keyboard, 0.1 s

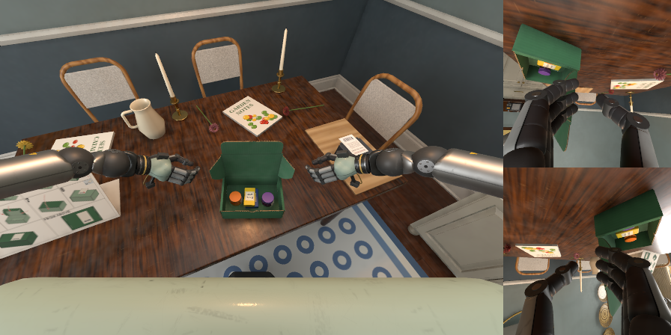R 226 564 396, -68 63 38, -49 0 -87, 26, tips 0 -23 145, 23 21 146, 0 21 147, -23 21 146. L -219 567 392, 68 64 37, -48 0 88, 26, tips 0 23 145, 23 -21 147, 0 -21 146, -23 -21 147. Base. Head 0 55. Camera 1499, 0 82 57, 100 0 0

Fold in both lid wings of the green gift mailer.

R> a1 w10 i1 q3 j1 L> d1 f1 w10 i1 e3 l1
